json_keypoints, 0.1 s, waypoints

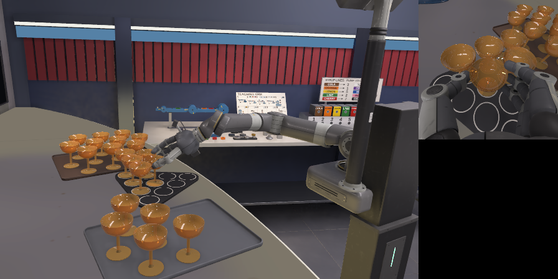R 418 694 112, 37 74 -56, 89 -45 0, 75, tips 0 -49 176, 30 42 178, 0 49 178, -30 42 178. Base. Camera -777 1115 575, 84 -45 -29, -46 -88 3
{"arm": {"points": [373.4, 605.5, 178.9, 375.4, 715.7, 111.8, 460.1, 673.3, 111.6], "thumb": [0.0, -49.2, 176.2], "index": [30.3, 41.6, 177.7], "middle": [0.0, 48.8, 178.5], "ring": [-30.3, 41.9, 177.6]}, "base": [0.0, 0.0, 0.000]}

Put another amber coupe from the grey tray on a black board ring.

{"arm": {"points": [373.6, 605.3, 177.7, 382.9, 711.8, 110.5, 453.1, 676.6, 110.3], "thumb": [0.0, -46.1, 175.9], "index": [30.3, 41.9, 177.7], "middle": [0.0, 42.0, 178.1], "ring": [-30.3, 42.3, 177.7]}, "base": [-0.6, 0.0, 0.000]}
